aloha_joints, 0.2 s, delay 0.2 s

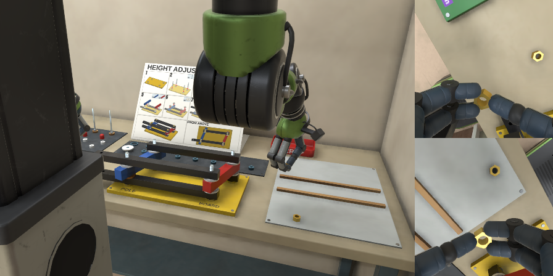R joints 4 -3 88 -19 -54 -147, 485 -276 103, -6 4 -100, -86 51 7, 8, tips 0 -16 129, 12 8 130, -12 9 131. L joints 25 -5 90 32 -66 116, 438 334 99, -6 3 -100, 86 -51 -7, 7, tips 0 13 128, 12 -11 131, -12 -11 130. Torso joints 833. Base. Camera -315 -298 496, 89 26 -38, 28 -96 2
[0.430, -0.094, 1.578, 0.563, -1.156, 2.031, 0.06, 0.000, 0.013, 0.128, 0.012, -0.011, 0.131, -0.012, -0.011, 0.130, 0.077, -0.048, 1.542, -0.324, -0.944, -2.569, 0.06, 0.000, -0.016, 0.129, 0.012, 0.008, 0.130, -0.012, 0.009, 0.131, 0.833, 0.000, 0.000, 0.000]

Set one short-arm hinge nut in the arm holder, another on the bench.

[0.444, -0.093, 1.574, 0.562, -1.161, 2.016, 0.00, 0.000, 0.010, 0.127, 0.012, -0.007, 0.128, -0.012, -0.007, 0.128, 0.083, -0.049, 1.541, -0.326, -0.940, -2.575, 0.00, 0.000, -0.012, 0.127, 0.012, 0.005, 0.128, -0.012, 0.005, 0.128, 0.833, 0.000, 0.000, 0.000]
